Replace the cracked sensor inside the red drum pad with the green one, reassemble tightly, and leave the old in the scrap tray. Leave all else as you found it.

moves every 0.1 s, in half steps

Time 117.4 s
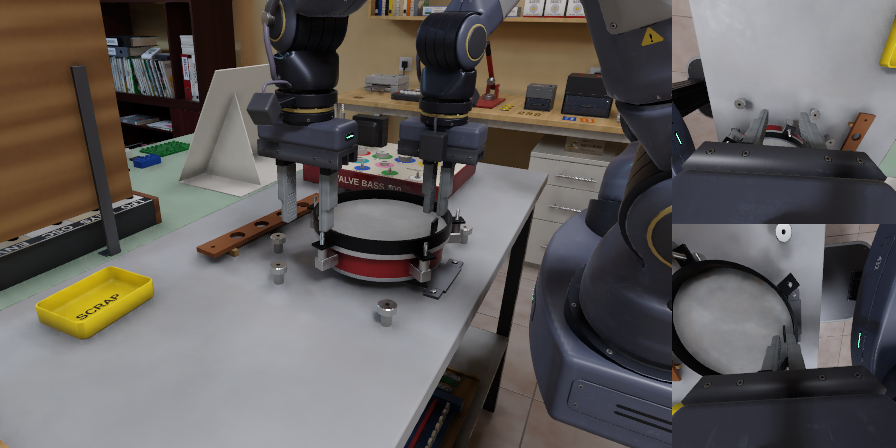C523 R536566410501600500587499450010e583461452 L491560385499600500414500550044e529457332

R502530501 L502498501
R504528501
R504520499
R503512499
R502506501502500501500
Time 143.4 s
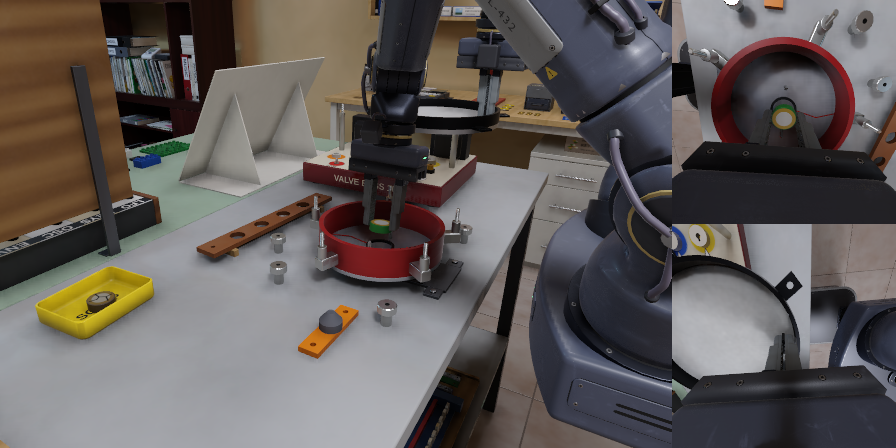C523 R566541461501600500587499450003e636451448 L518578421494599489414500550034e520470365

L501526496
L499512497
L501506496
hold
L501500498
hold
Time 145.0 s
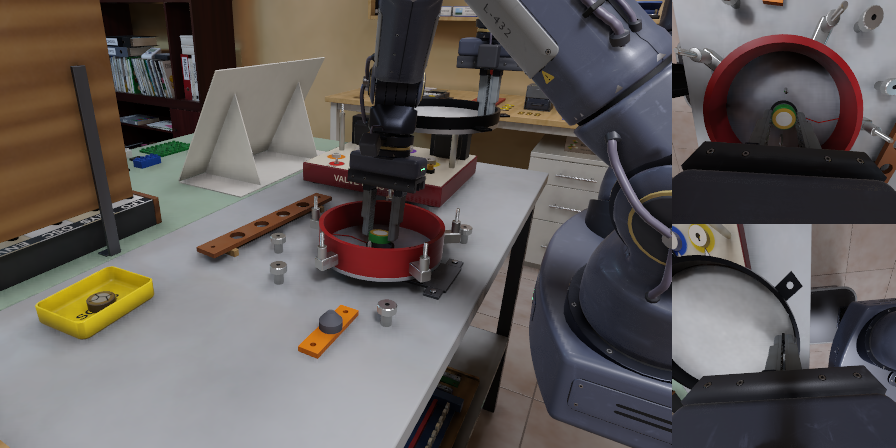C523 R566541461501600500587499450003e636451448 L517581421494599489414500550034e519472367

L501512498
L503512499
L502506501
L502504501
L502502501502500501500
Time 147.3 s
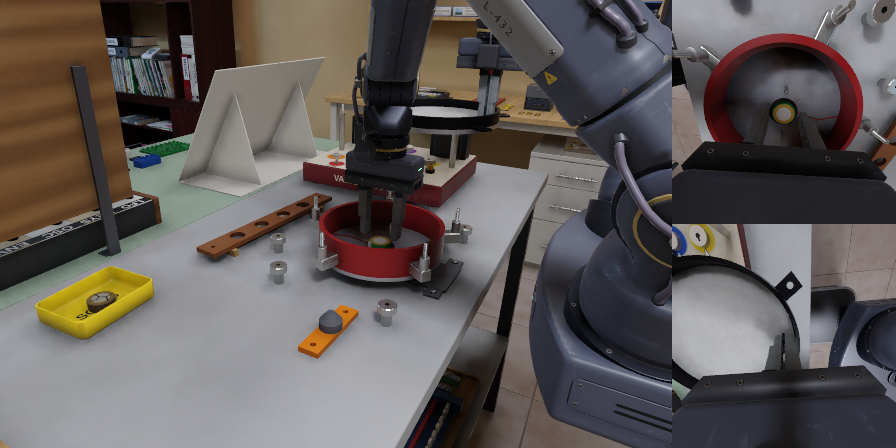C523 R566541461501600500587499450003e636451448 L517578421499600500412500548043e517470360

L489422465500450500540
L475442437500438500540
L464464414500432500540
L461484404501432498540
L463496403501432498540
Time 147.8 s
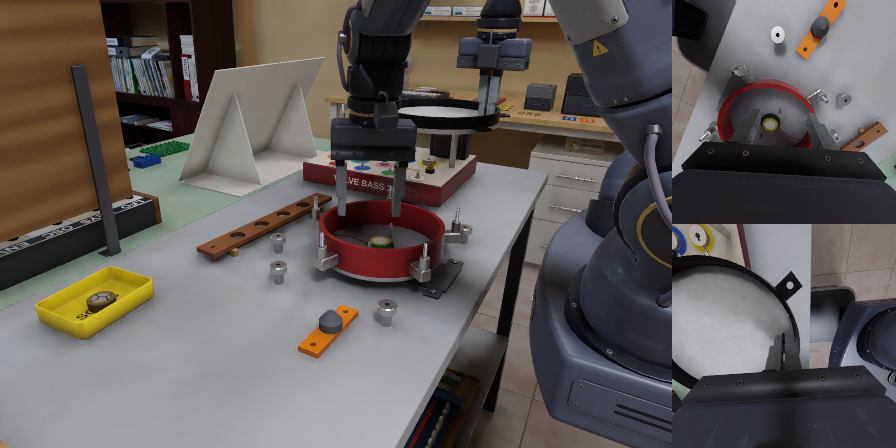C523 R566541461501600500587499450003e636451448 L510565404500600500400500494073e525460342

L461498402498432499537
L461502402498432499500
L463512405500434500500
L469532418499434502500
L476558435497434501500
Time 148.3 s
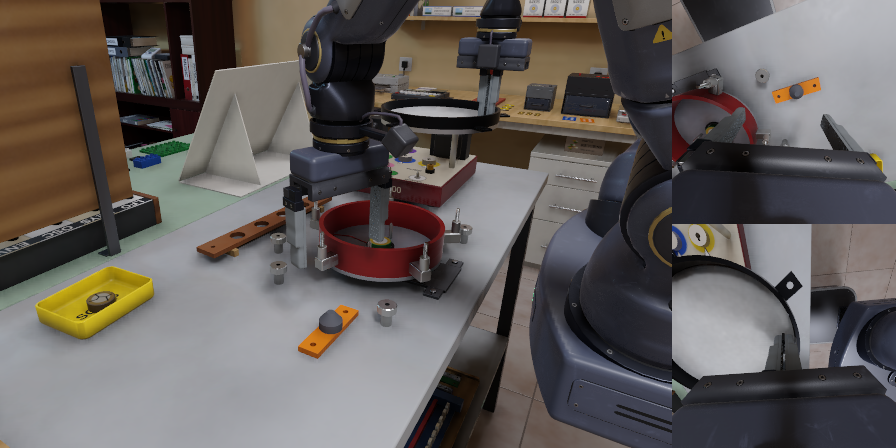C523 R566541461501600500587499450003e636451448 L500568378500600500424500435110e531456330

L486566461498444499500
L495552484500462500500
L501534496499476502500
L502518501499486502500
L500510500500492500500
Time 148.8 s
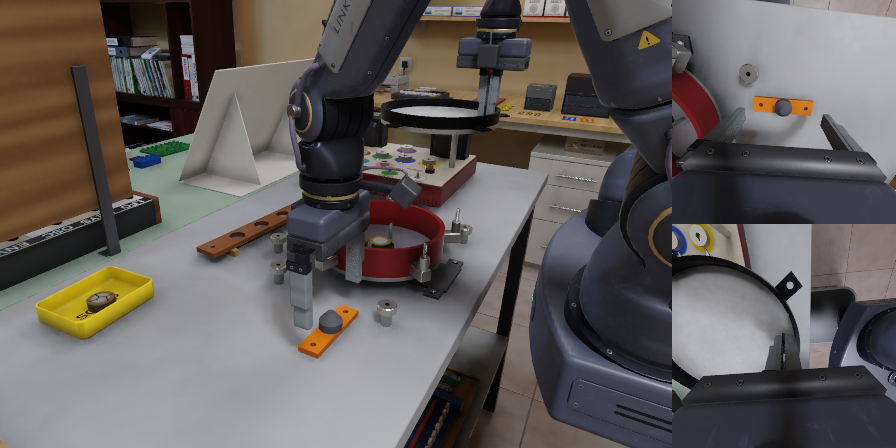C523 R566541461501600500587499450003e636451448 L498581373500600499451499413110e525459335

L501506498
hold
hold
hold
L502514501
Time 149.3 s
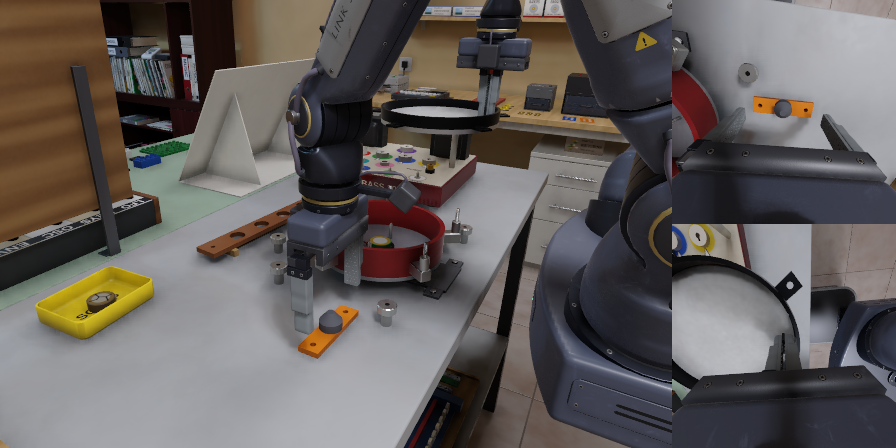C523 R566541461501600500587499450003e636451448 L498582373501600499452500412110e524460336

L503530499502498501500
L503538499
L503536499
L503528499
L501518498e485512507
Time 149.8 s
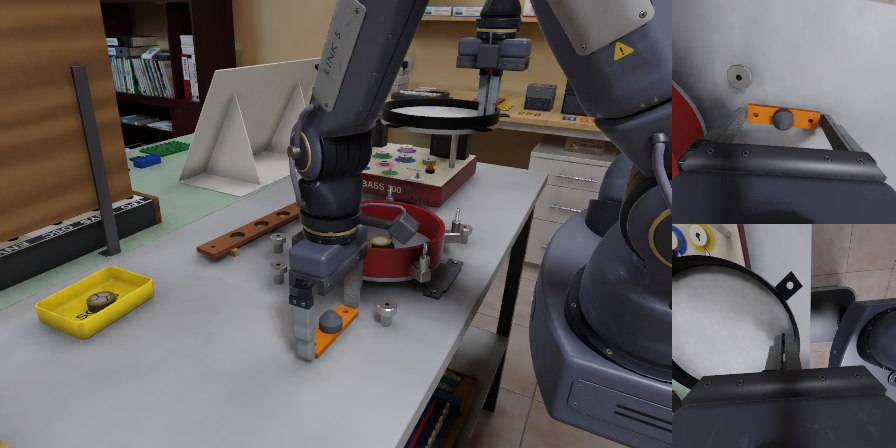C523 R566541461501600500587499450003e636451448 L498591373501600500453500412110e519464340

Le491508501
hold
L502500501
L502500501500500500486
hold
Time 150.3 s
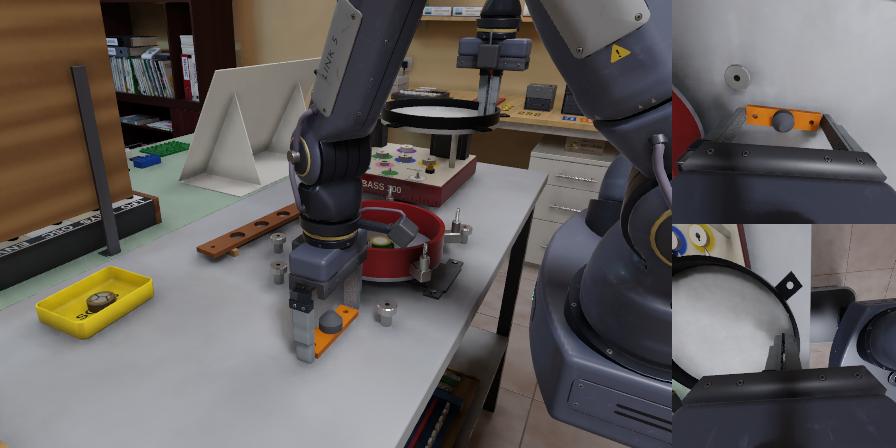C523 R566541461501600500587499450003e636450448 L498592373501600500453500412110e518465341

hold
hold
hold
hold
L501486498
L501466498500500500490
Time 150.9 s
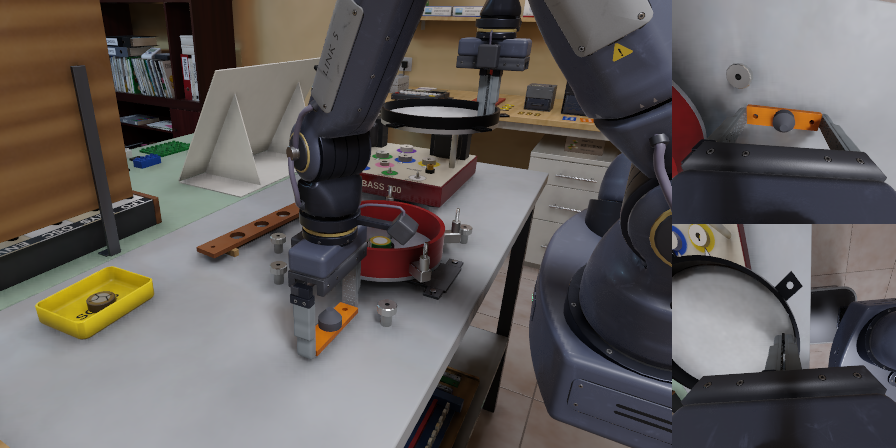C523 R566541461501600500587499450003e636450448 L498590373501600500453500412103e519464340

L503440499
L504416501
L506404513
L513406530
L524430555
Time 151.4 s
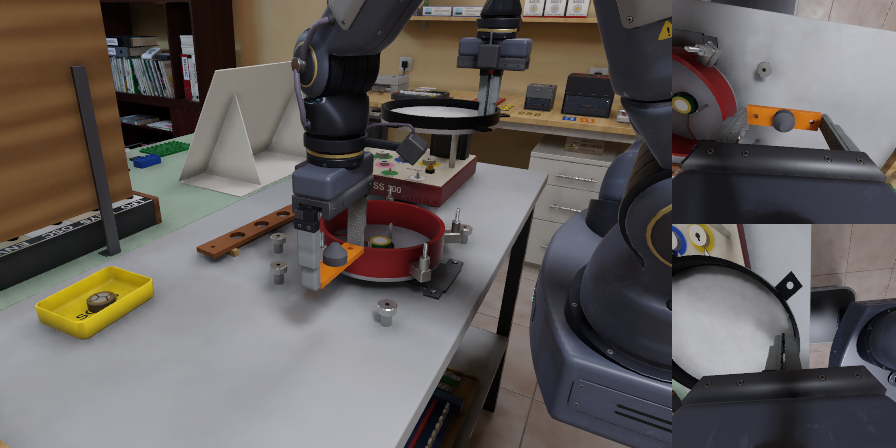C523 R566541461501600500587499450003e636450448 L500567378500600500453500412103e531456331

L536462580
L541488596
L542496599
L544498600
L543500597
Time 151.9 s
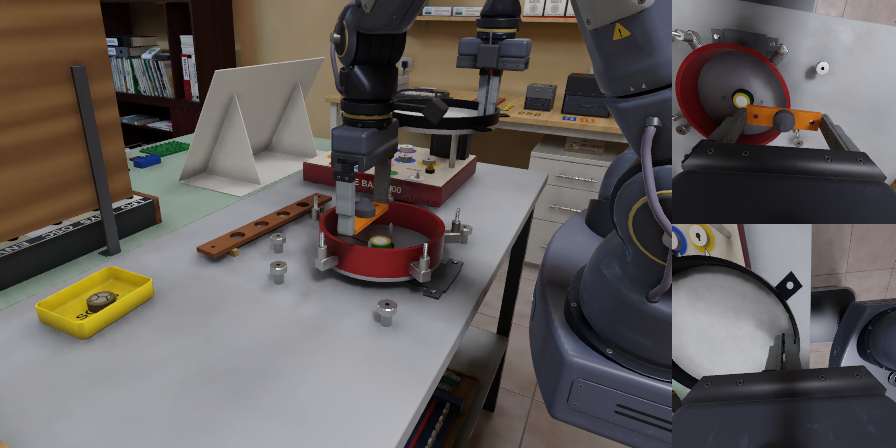C523 R566541461501600500587499450003e636450448 L511565404501600499453500412103e531457345

L540510594
L536526586
L529540565
L514542532e485524544
L505536510e485520525
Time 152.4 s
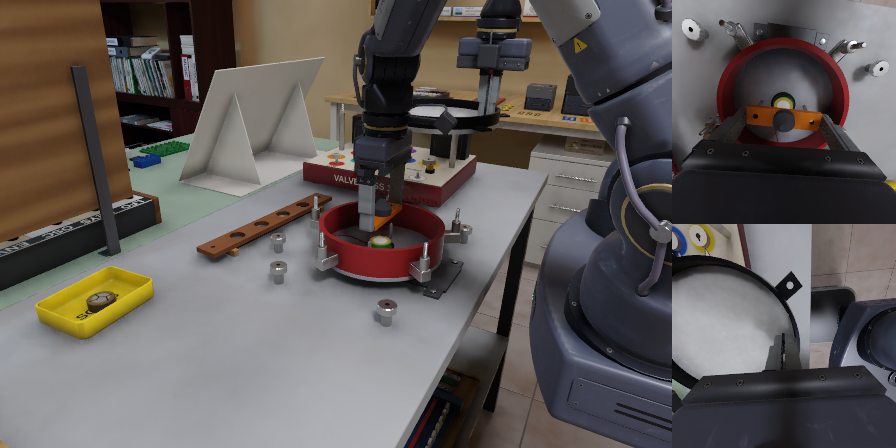C523 R566541461501600500587499450003e636450448 L518573421501600499453500412103e528463363

L503522499e492512512
L501512496
L499506497
hold
hold
hold
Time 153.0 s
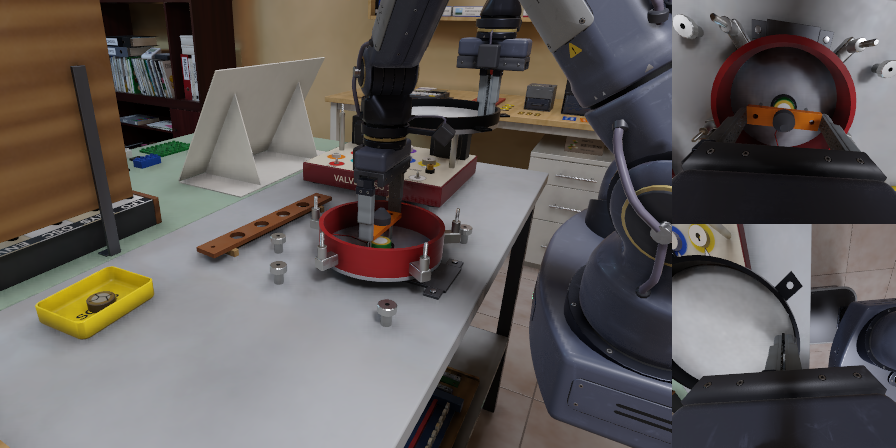C523 R566541461501600500587499450003e636451448 L517576421501600500453500412103e527464365

L503512499
L503524499
L501524496
L501516496
L501512498
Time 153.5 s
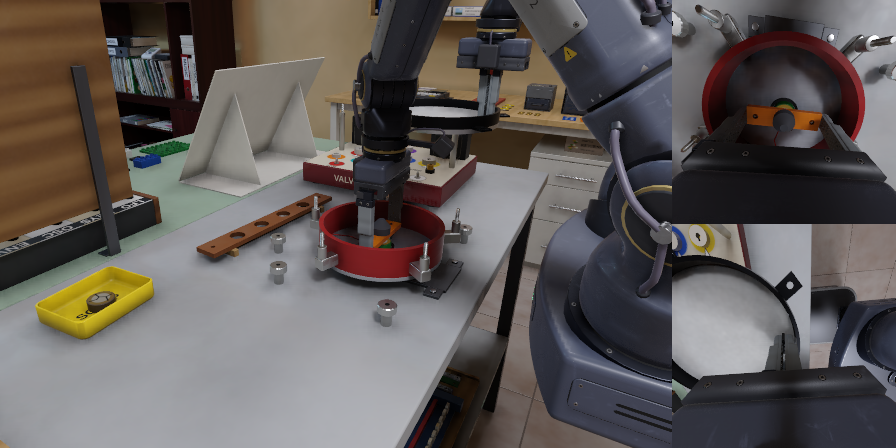C523 R566541461501600500587499450003e636451448 L518581421501600500453500412103e526466367

L501508498
L501504498
hold
hold
L501500498499500502510
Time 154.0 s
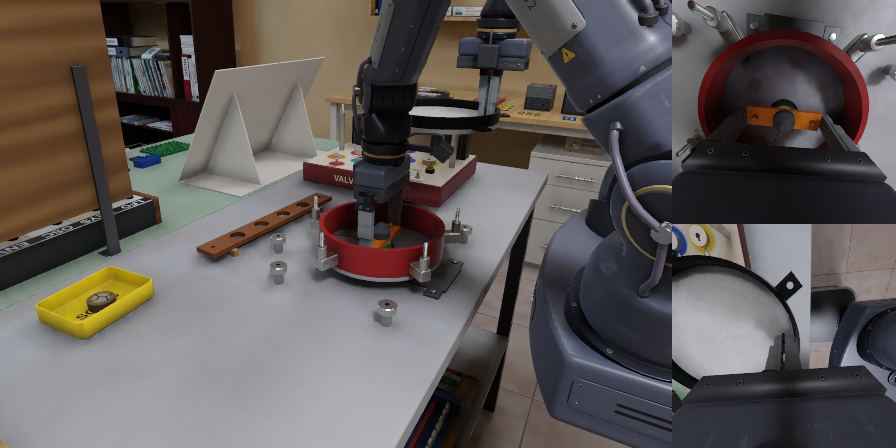C523 R566541461501600500587499450003e636451448 L518582421501600500453500412103e526467368

hold
hold
hold
hold
hold
L503486499
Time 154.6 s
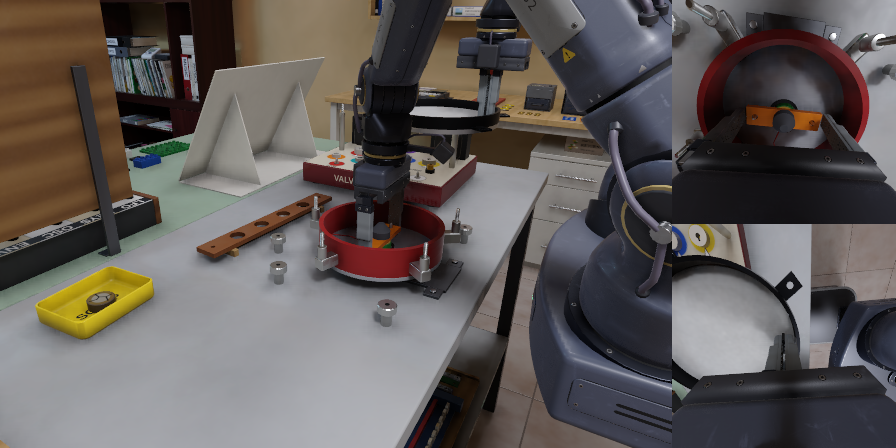C523 R566541461501600500587499450003e636451448 L518582421500600499453500412110e526467368

L503466499
L499440496500516500500
L495418490500546500500
L480416472501570498460
L463428447501584498460
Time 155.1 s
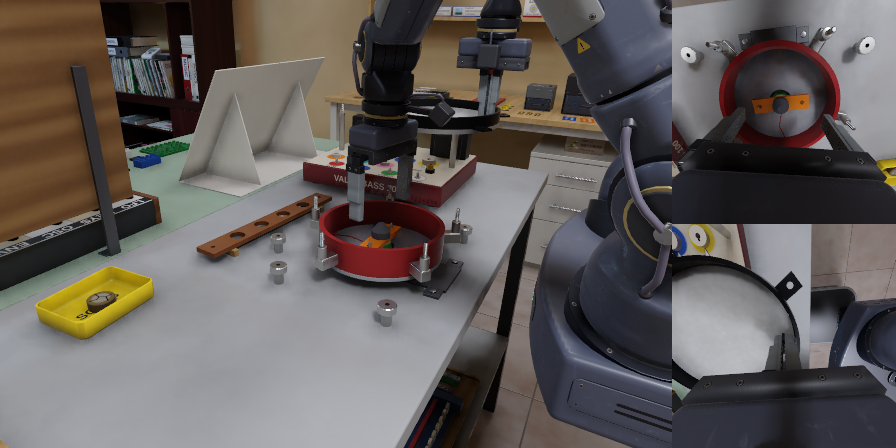C523 R566541461501600500587499450003e636451448 L516566419500600500429500430110e527461357

R495496490 L447450427500590500460
R486496472 L440478416500592500460
R474498453 L437494413498592499460
R464498437 L435500412500594500470
R461496430 L443500419500586500500
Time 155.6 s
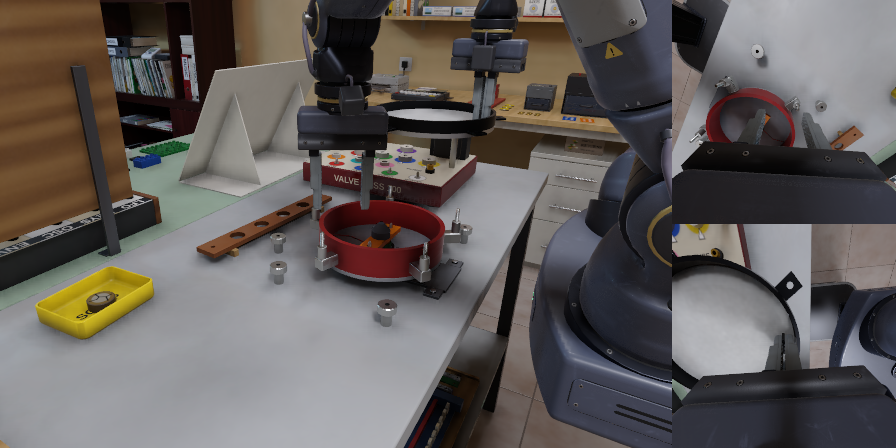C523 R561541452501600500586499450003e632451451 L499560397500600500400500508046e524460335

R459496427 L452500431499572502500
R459498427 L466498450499552502500
R457498426 L479498468500534500500
R459498429 L489498483500518500500
R457502426
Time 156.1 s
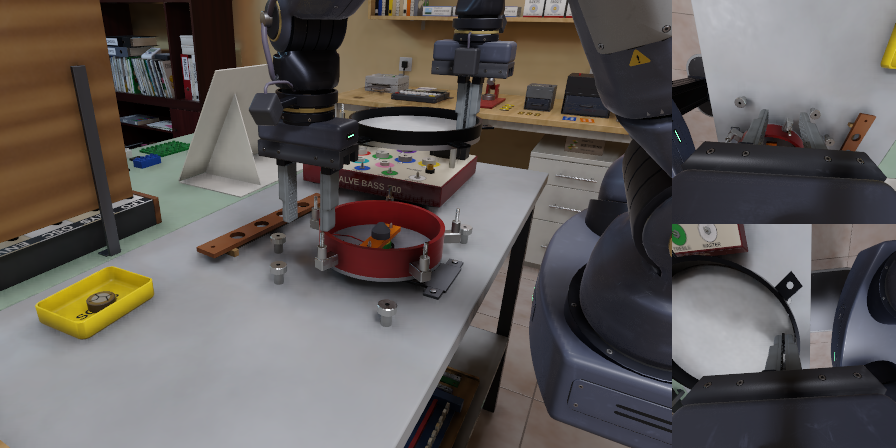C523 R549541432501600501586499450003e617452455 L491560385500600500413500550044e524461326

R461510428
R462520430
R464532437 L503500499
R468548445
R476562458
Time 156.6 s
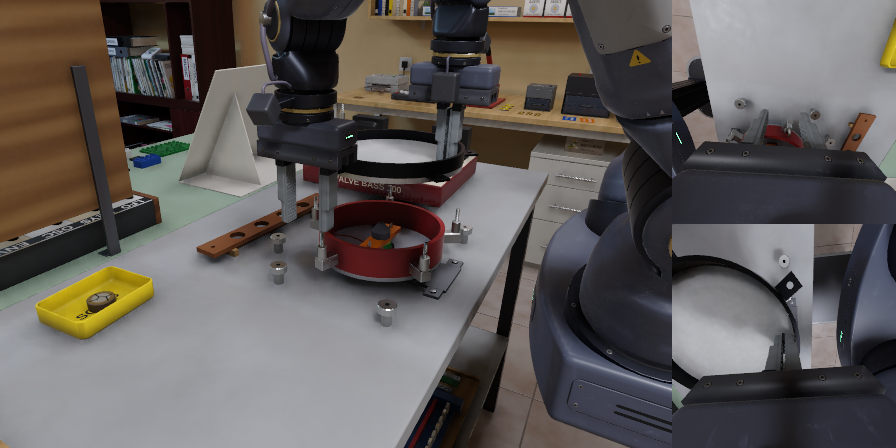C523 R538549414501600500586499450003e596456453 L490560385500600500414500550044e524461326

R486570472
R495566484e448524499
R498548493e465520503
R500530500e479512499
R502516501e490504499
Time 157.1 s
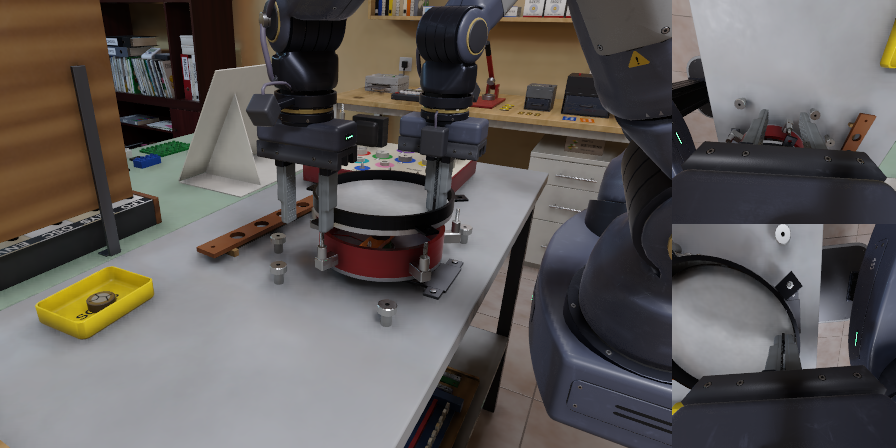C523 R536564410501600500587499450003e584461452 L490560385500600500413500550044e524461326

R502508501e494502498
R502504501e496500499
Re499500497
hold
hold
hold
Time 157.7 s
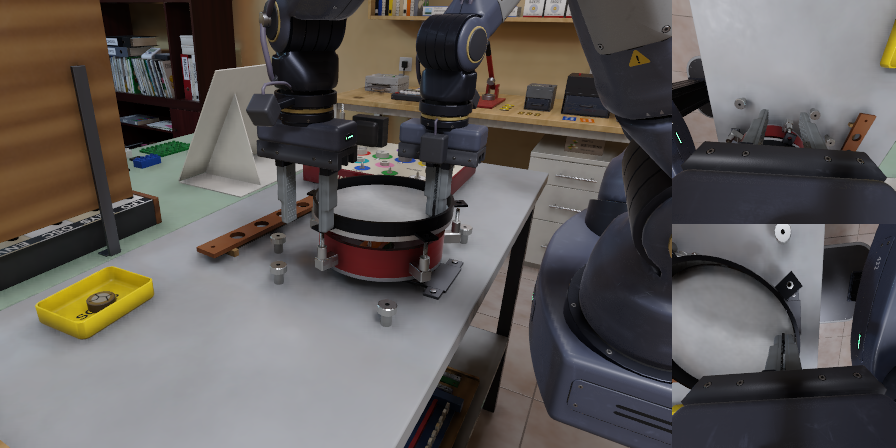C523 R536566410501600500587499450003e583461452 L490560385500600500413500550044e524461326

hold
hold
L504498501
L503498503
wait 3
R502506501
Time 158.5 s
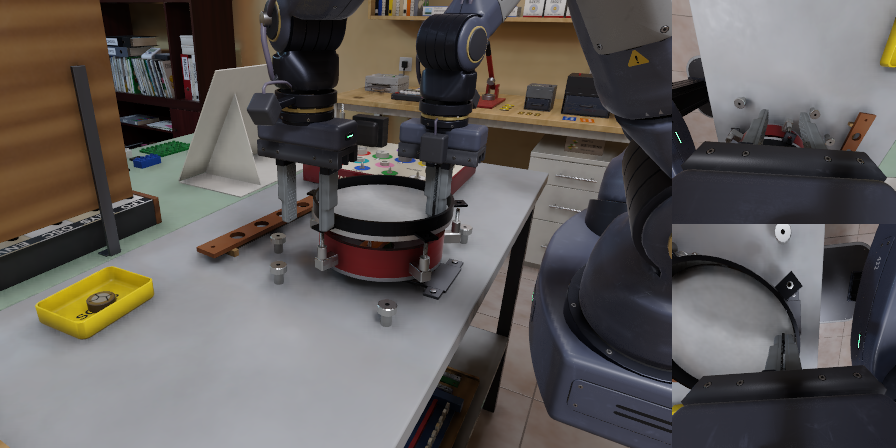C523 R536566410501600500587499450003e583461452 L491560385500600500413500550044e524461326

R502516501
R502520501
R502518501
R502516501
R502514501
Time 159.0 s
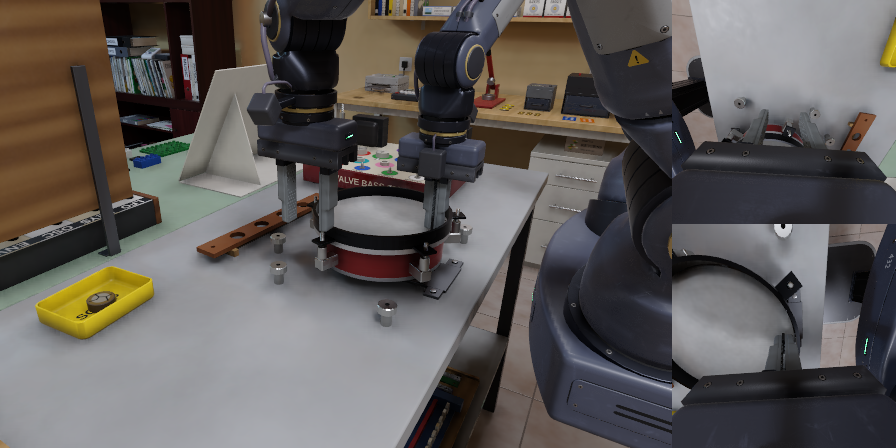C523 R536572410501600500586499450003e580463452 L491560385500600500413500550044e524461326

R502510501
R502506501
hold
hold
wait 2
R502500501498500499510
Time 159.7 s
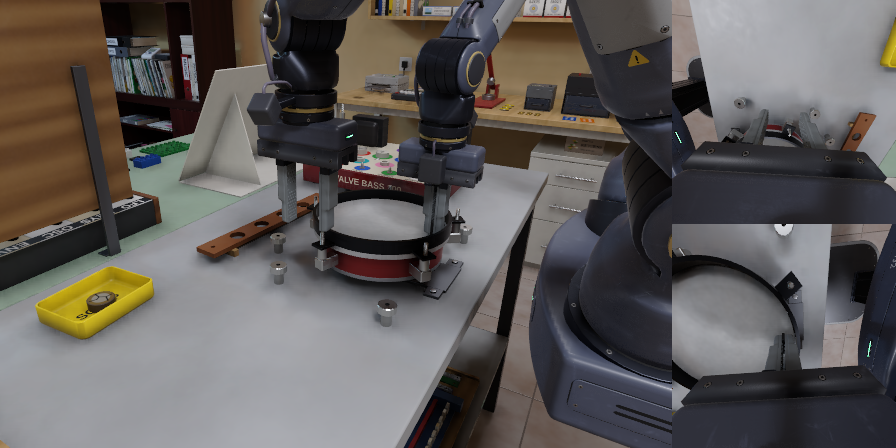C523 R536573410500600500587500450003e579463451 L491560385500600500413500550044e524461326

R503500499498500499506
hold
hold
R502498501
R502488501
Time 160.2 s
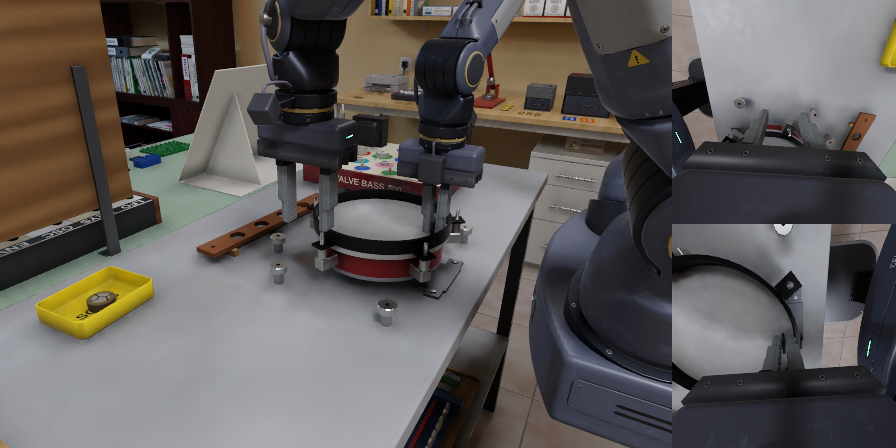C523 R536573410501600500587499450008e578464452 L491560385500600500413500550044e524461326

R502474501
R503460499 L503498499
R502450501 L501498503500498500496
R506442506 L496498518500482500500
R510436514 L490498537500460500500
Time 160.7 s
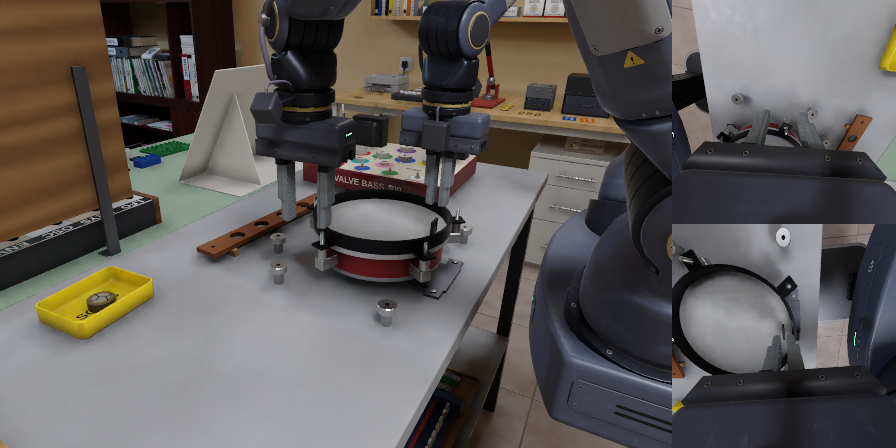C523 R537561411501600500587499450008e586460453 L490560388500600500409500542040e523461328

R517444531 L481498561499436502500
R526456547 L475500580500418500500
R534474556 L474500590500406500500e470528576
R536484561 L470498595500398500500
R536494561 L470498593499398502500
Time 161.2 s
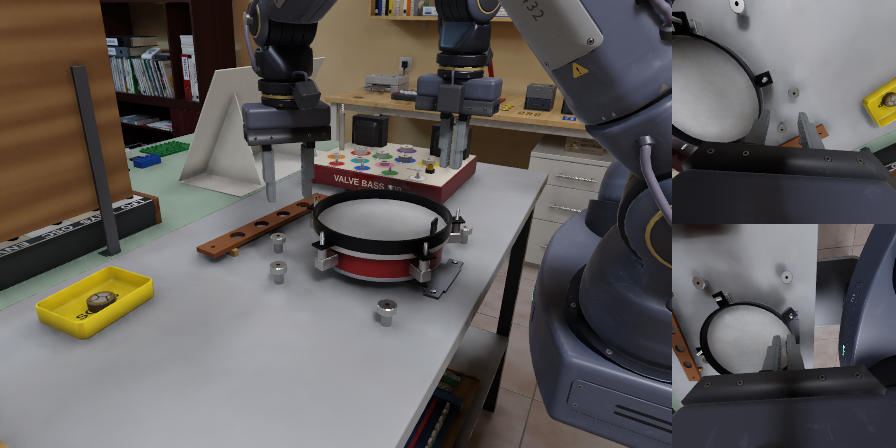C523 R544552425500600500587499450008e603455457 L482560410501600499408500462040e516467346

R536498563 L471504592499398502500
R536500563 L473524586502396501500
R534500560 L477548573502400501500
R532498555 L486568546499404502500
R528498548 L493578521499410502500
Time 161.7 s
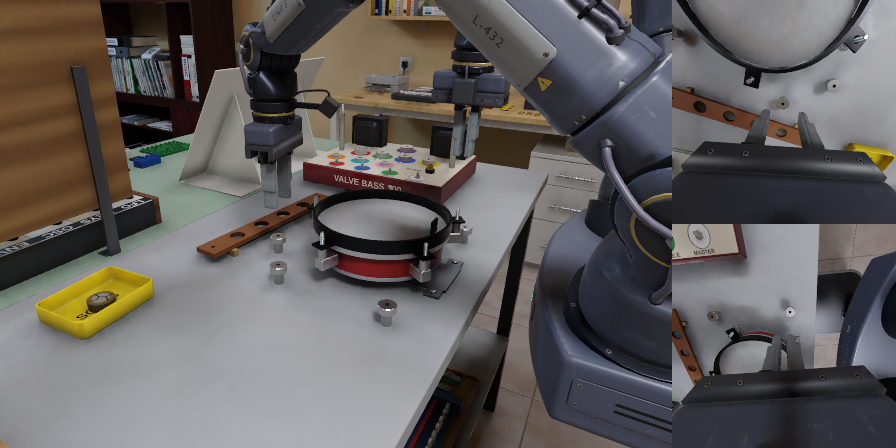C523 R553552442500600499587499450008e617453458 L476571429501600499476499403040e514478369

R521498532 L498562506502432501500
R516500522 L500542500502456501500
R510500514 L501522496502476501500
R507498511 L501514496502486501500
L501506498500492500500
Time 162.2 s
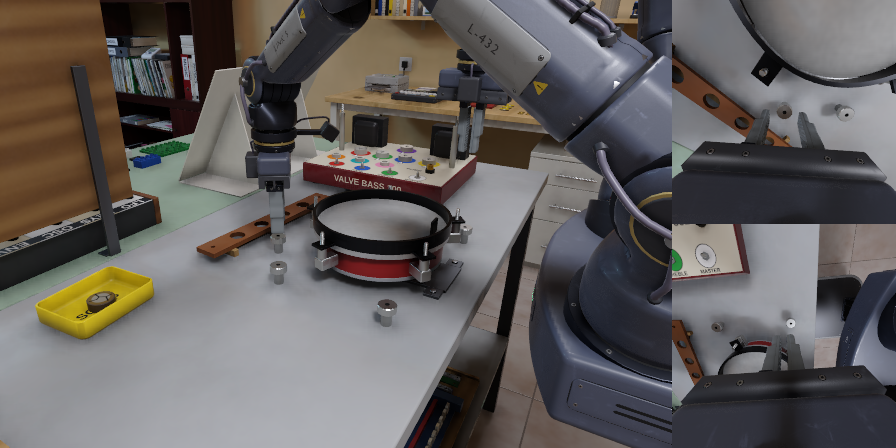C523 R556552447501600500587499450008e622453457 L476581429501600500508500400040e514482374

R502498501 L501502498500496500500
L501500498
hold
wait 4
L501498496
hold
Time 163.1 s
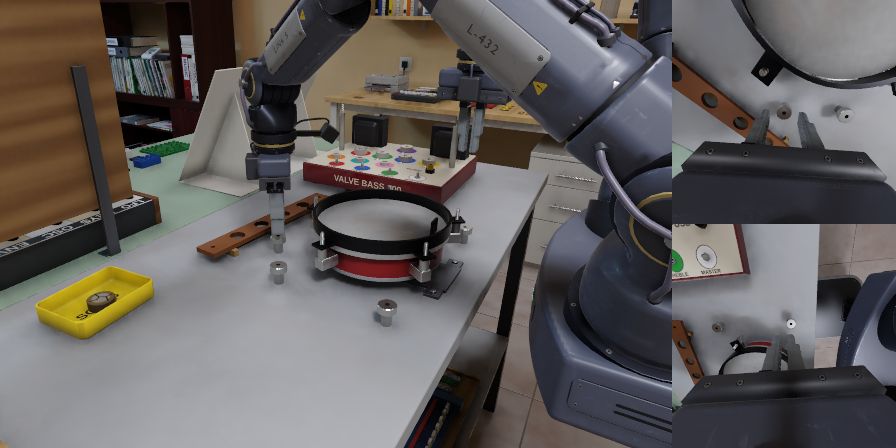C523 R556552447501600500587499450008e622453457 L476581429501600500509500400040e514482374

hold
hold
L501516498
L501530498
L501530498
L501520498500500500474
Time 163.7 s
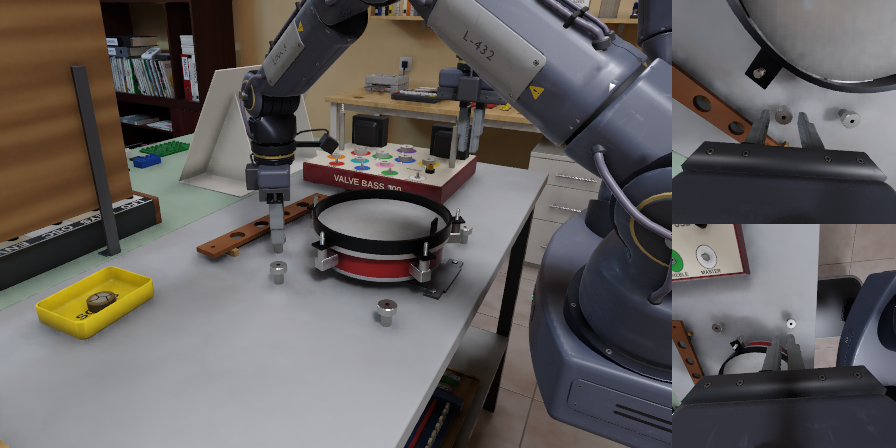C523 R556552447501600500587499450008e622453457 L475586429501600500509500400040e513484375

hold
L501502498
hold
hold
hold
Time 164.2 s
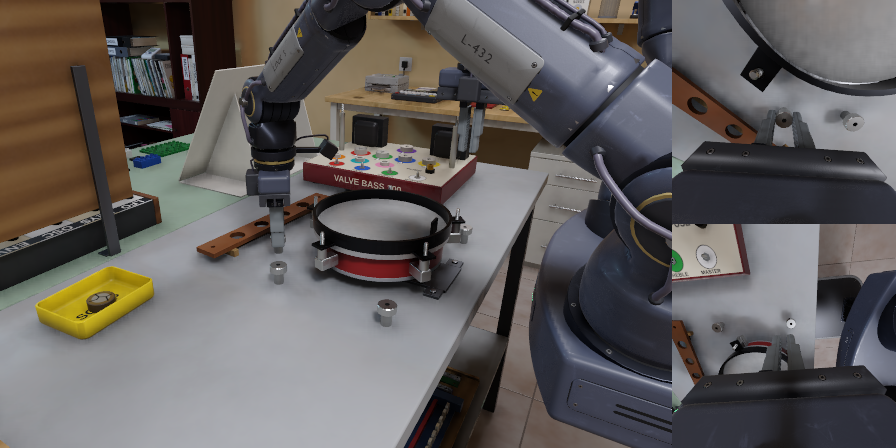C523 R556552447501600500587499450008e622453457 L475587429501600500509500400024e512485375

hold
hold
L503494499500498500500
L503480499500490500500
L501460498500476500500
L501442498500446500500
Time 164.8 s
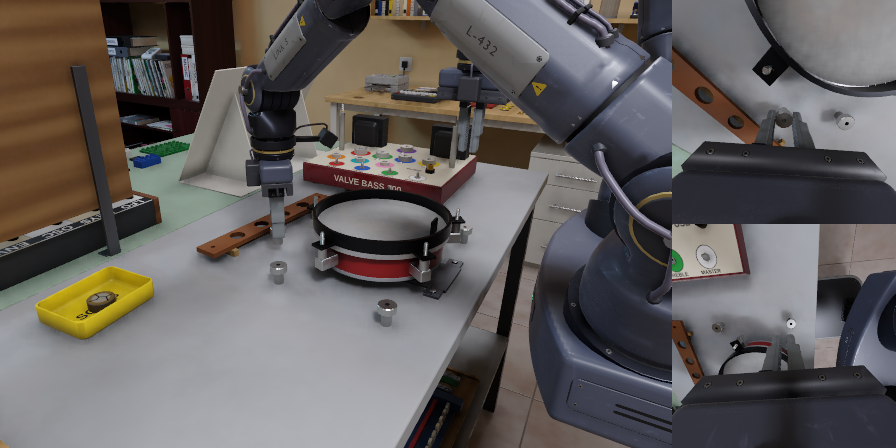C523 R556552447501600500587499450008e622453457 L476582429501600500523500403024e514483375

L502430501499416502500
L506424502499402502500
L511424504500396500500e534466501
L522434510500398500500
L535448516500400500500
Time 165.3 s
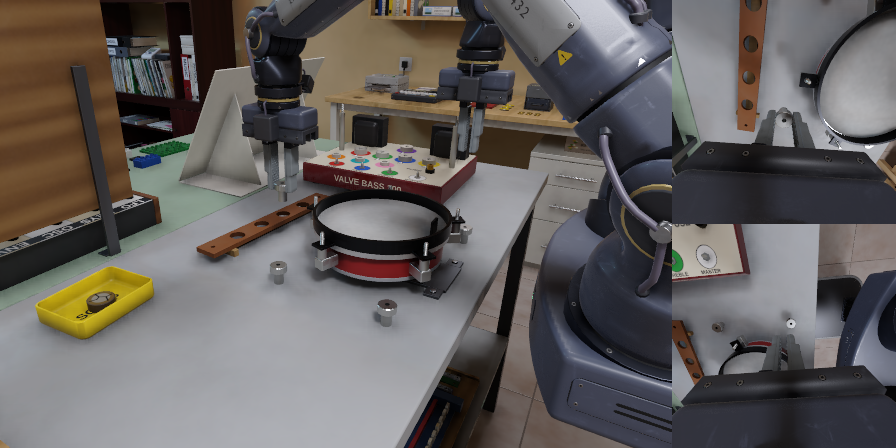C523 R556552447501600500587499450008e622452457 L479563431501600500592500460024e524473376

L551468524500402500500
L559488526500406500500
L549502523500424500500
L532508513500450500500
L517510506500468500500
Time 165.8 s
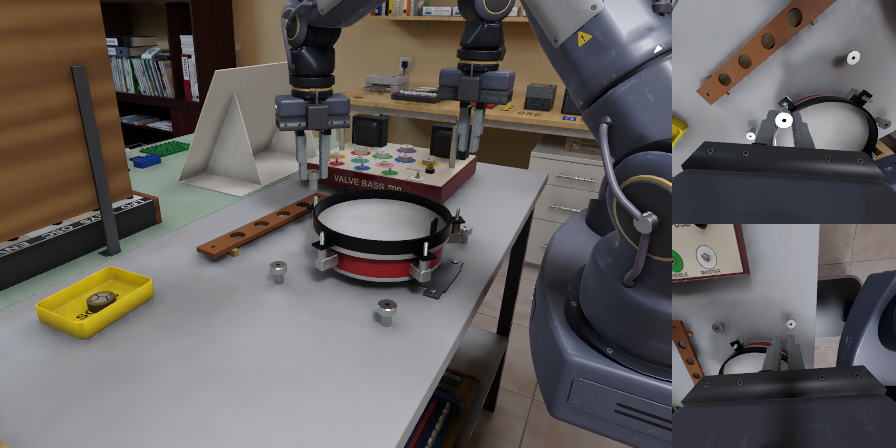C523 R556552447501600500587499450008e622453457 L490562437500600500596499527024e535469382

L508508501500482500500
L504504499500490500500
L503502499500494500500
L501500498
hold
hold
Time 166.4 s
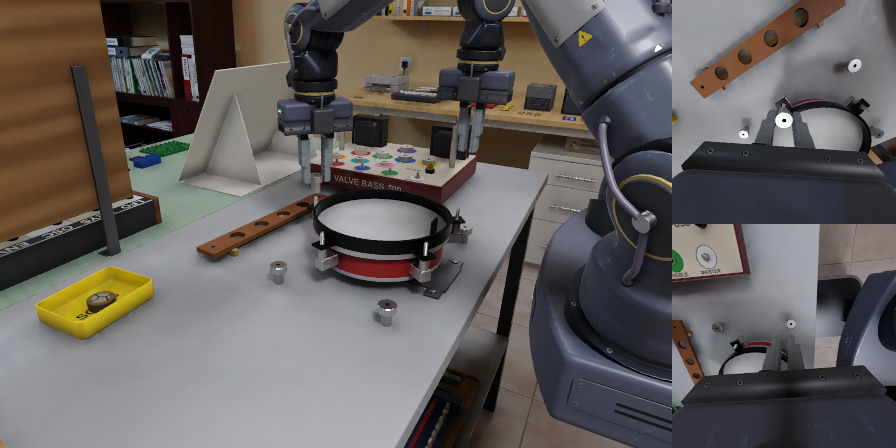C523 R556552447501600500587499450008e622453457 L491563437501600500594499534024e536470383

L501506498
L501512498
L501512498
L501508498
hold
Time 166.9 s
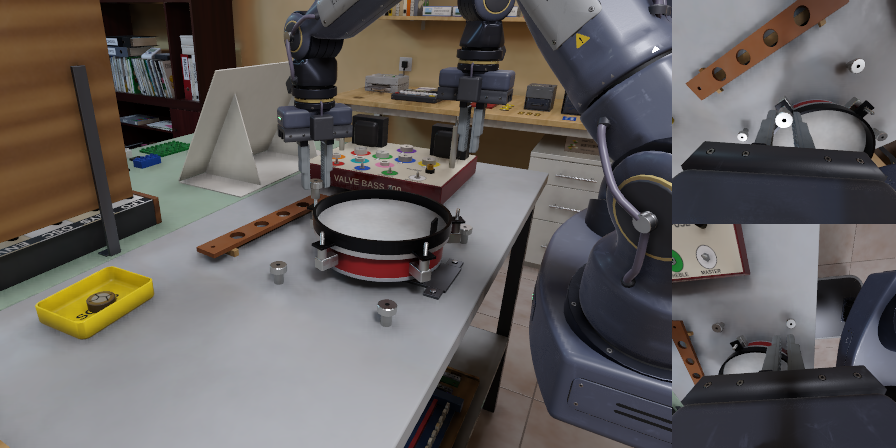C523 R556552447501600500587499450008e622453457 L491566437501600500594499534024e536471384

hold
hold
L501504498
L501510498
L501512498
L501508498502508501500
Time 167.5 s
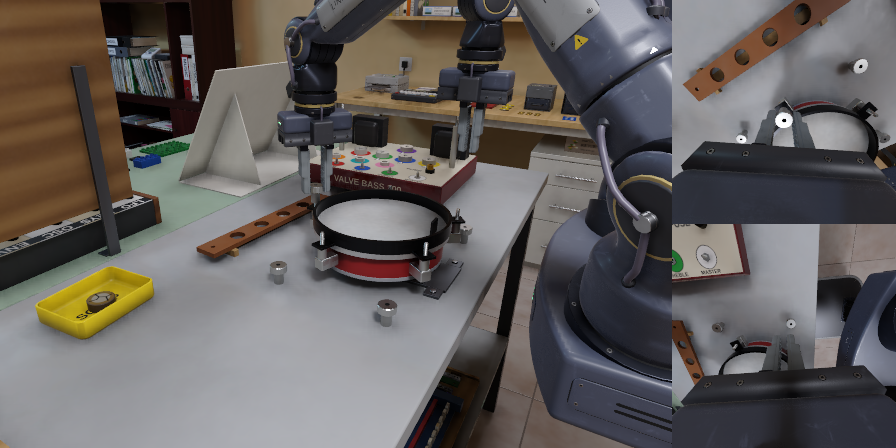C523 R556552447501600500587499450008e622453457 L491568437501600500594499534024e535471384

L501504498502548501500
L501500496500594500500
L501498498499614502500
L501498498500618500500
L501498498500622500500
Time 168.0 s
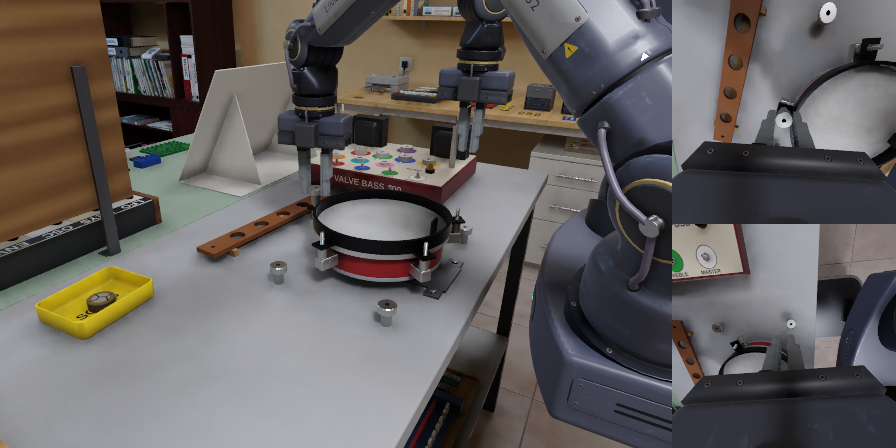C523 R556552447501600500587499450008e622453457 L491568437501600500590499456023e530472380

L501498498502620501500e466510476
L501498498500618500500
L501498498500620500500
L501498498500618500500
L501498498500618500500
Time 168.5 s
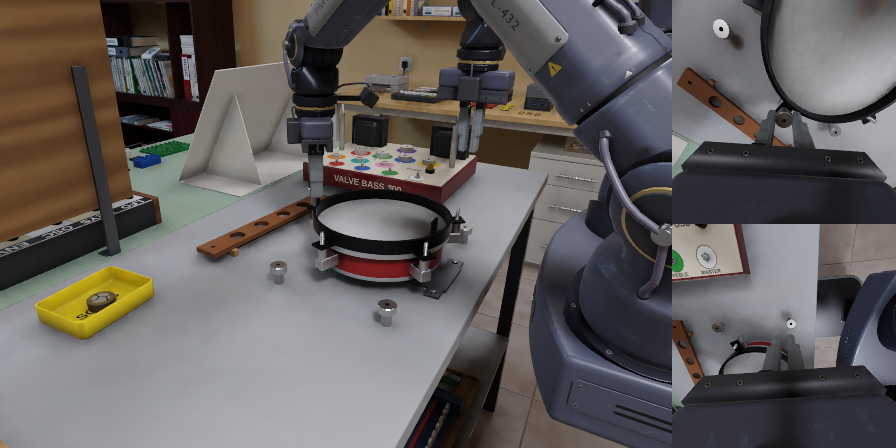C523 R556552447501600500587499450008e622453457 L491568437500600499500499400023e522474374

L501498498501622498500
L501498498500620500500
L501498498500616500500
L501498498500618500500
L501498498500618500500e470520483
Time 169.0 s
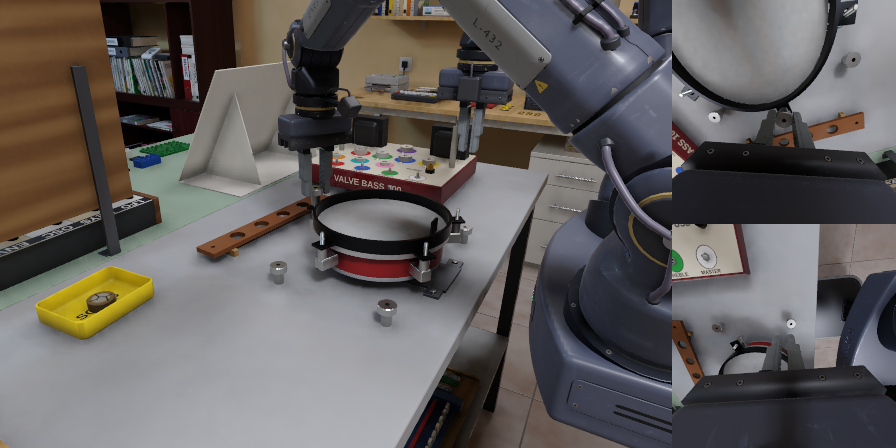C523 R556552447501600500587499450008e622453457 L491568437500600500409500458023e515477370

L501498498500618500500
L501498498500618500500
L501498498500618500500
L501498498500620500500
L501498498500620500500
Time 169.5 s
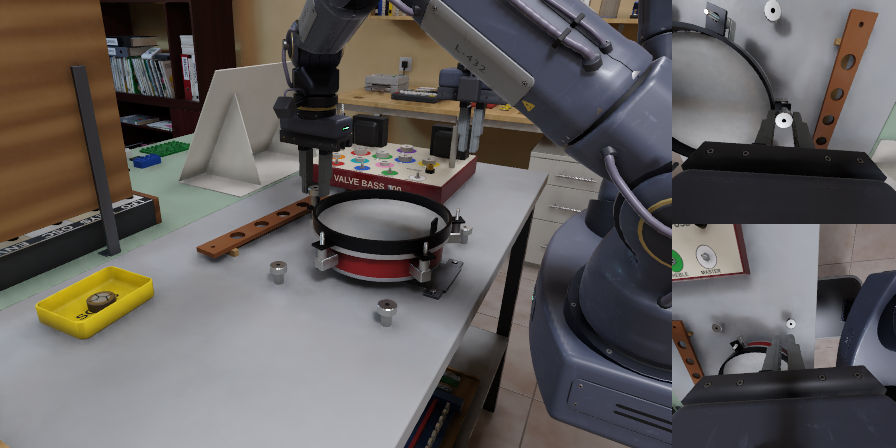C523 R556552447501600500587499450008e622453457 L491568437499600500423500563023e509482365

L501498498500618500500
L501498498500620500500
L503498499500622500500e478526490
L503498499500620500500
L503498499500618500500
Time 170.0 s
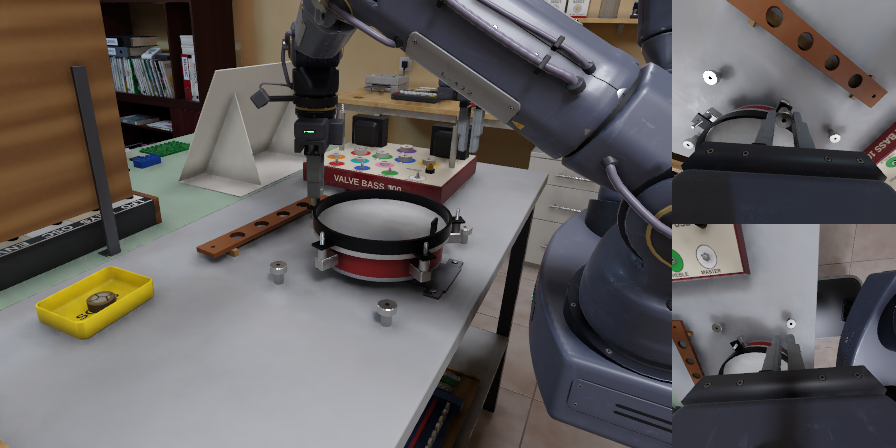C523 R556552447501600500587499450008e622453457 L491569437500600501524500597023e503488362

L503498499500618500500
L503498499500618500500
L501498498500610500500e485526495
L501498498500570500500
L501498498500526500500
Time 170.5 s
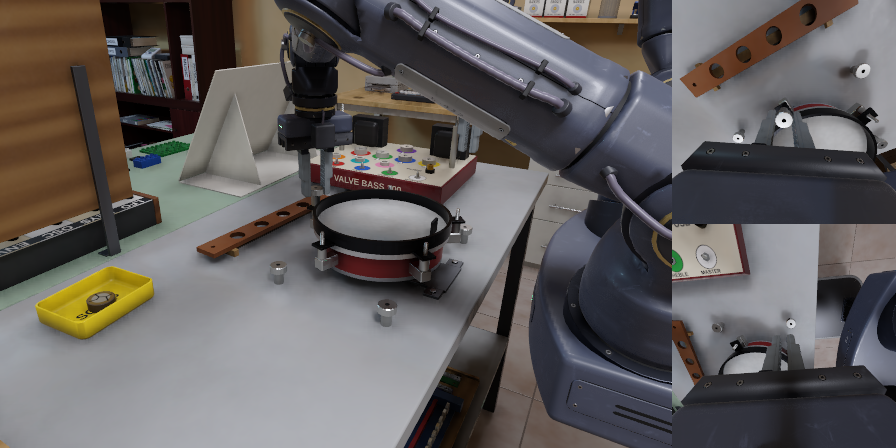C523 R556552447501600500587499450008e622453457 L491569437500600501593500537023e500493360

hold
hold
L503498499500500500511
hold
hold
hold
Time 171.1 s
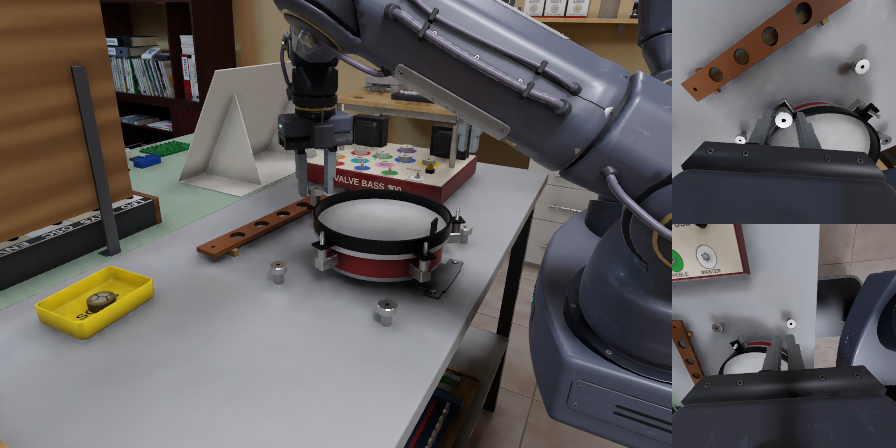C523 R556552447501600500587499450008e622453457 L491568437500600501594500534034e500493360

L501498498500492500500
L501498498500450500500
L501498498500406500500
L503498499500386500500
L502498501500382500500e513482511
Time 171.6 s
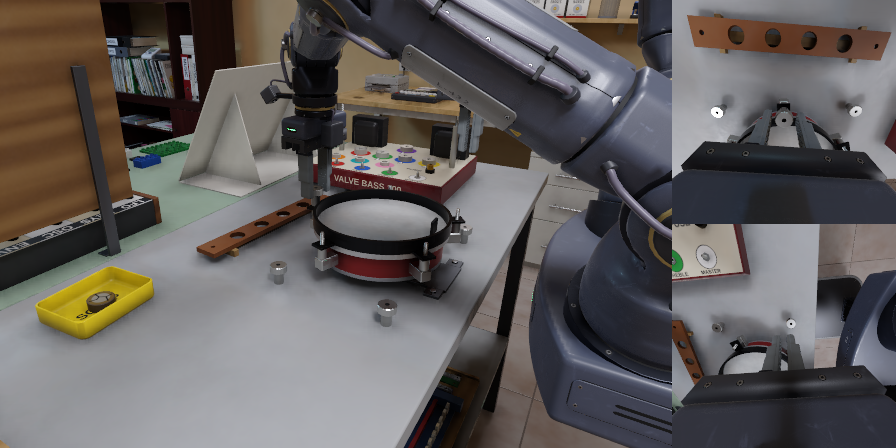C523 R556552447501600500587499450008e622453457 L491568437500600500550500587034e502490362

L501498498499380502500
L501498498499380502500
L503498499500380500500
L501500498500380500500e515486511
L499498497500380500500
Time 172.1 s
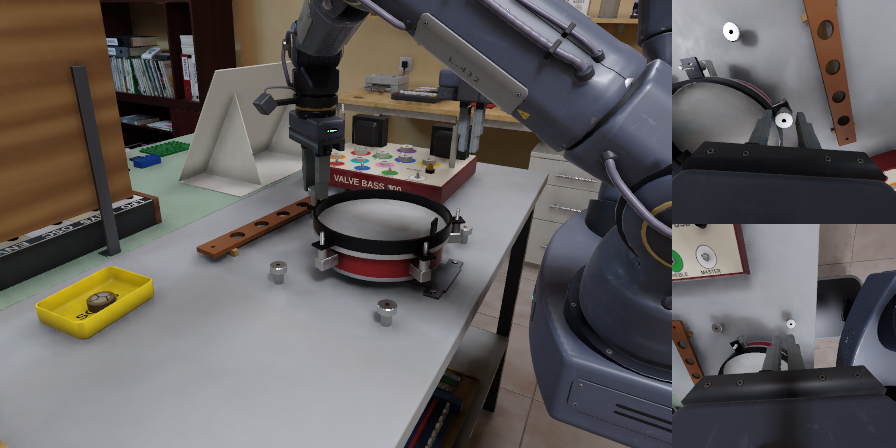C523 R556552447501600500587499450008e622453457 L491569437500600500443500582034e507484364

L501498498500382500500
L503498499500382500500
L503498499500378500500
L501498498500378500500
L501498498500380500500e518488515
